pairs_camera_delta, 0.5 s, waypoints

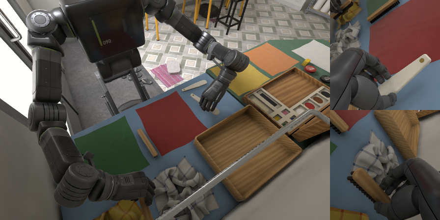R -76 271 508, 18 79 59, 88 -39 26, 17, tips 15 28 125, 21 60 126, 4 61 125, -12 56 122, -28 57 109. L 193 -28 739, 2 57 82, 73 -57 38, 25, tips 16 -25 124, 20 -65 125, 4 -65 126, -12 -60 121, -27 -61 109. Base. Camera 663, -2 -57 -82

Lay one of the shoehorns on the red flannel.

R: position x=-2 y=-4 z=-1 rotation rx=+0.1 ry=+0.0 rz=+0.0 grip=-14 thumb thumb_x=+1 thumb_y=+16 thumb_z=-4 index index_x=-1 index_y=-10 index_z=-3 middle middle_x=+0 middle_y=-2 middle_z=-1 ring ring_x=+0 ring_y=-3 ring_z=-1 little little_x=+0 little_y=+1 little_z=+0 | L: position x=-1 y=-2 z=-2 rotation rx=+0.0 ry=-0.1 rz=+0.0 grip=-15 thumb thumb_x=-2 thumb_y=-15 thumb_z=-3 index index_x=+1 index_y=+8 index_z=-3 middle middle_x=+1 middle_y=+5 middle_z=-2 ring ring_x=+0 ring_y=+0 ring_z=+0 | base forward=+0 left=+0 turn_left=+0.0
